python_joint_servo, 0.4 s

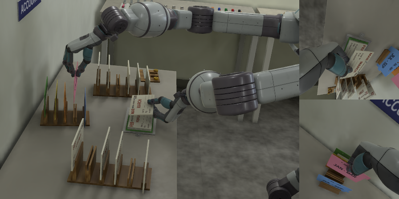R joints 114 20 -79 64 56 -60 39, 1015 -18 204, 11 2 -99, 98 18 11, 0, tips 19 51 152, 25 67 154, 5 66 153. L joints 119 36 -116 121 23 -46 -99, 714 -51 80, 79 -60 -8, 7 -4 100, 0, tips 21 -49 152, 29 -67 154, 5 -67 154. Torso joints 407. Base. Camera 710 1671 907, 1 -91 -42, -100 -5 8
right.servo_j([1.996, 0.348, -1.385, 1.122, 0.984, -1.047, 0.678])
right.gripper.move(0.000)
right.move_thumb(0.019, 0.051, 0.152)
right.move_index(0.025, 0.067, 0.154)
right.move_middle(0.005, 0.066, 0.153)
left.servo_j([2.075, 0.625, -2.020, 2.109, 0.398, -0.811, -1.722])
left.gripper.move(0.000)
left.move_thumb(0.021, -0.049, 0.152)
left.move_index(0.029, -0.067, 0.154)
left.move_middle(0.005, -0.067, 0.154)
torso.move(0.407)
base.move(0.000, 0.000, 0.000)

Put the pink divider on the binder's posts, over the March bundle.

right.servo_j([2.008, 0.351, -1.395, 1.125, 0.994, -1.046, 0.681])
right.move_thumb(0.026, 0.086, 0.135)
right.move_index(0.029, 0.045, 0.145)
right.move_middle(0.007, 0.051, 0.145)
left.servo_j([2.078, 0.626, -2.019, 2.112, 0.399, -0.811, -1.723])
left.move_thumb(0.026, -0.083, 0.136)
left.move_index(0.029, -0.045, 0.143)
left.move_middle(0.007, -0.054, 0.147)
torso.move(0.406)
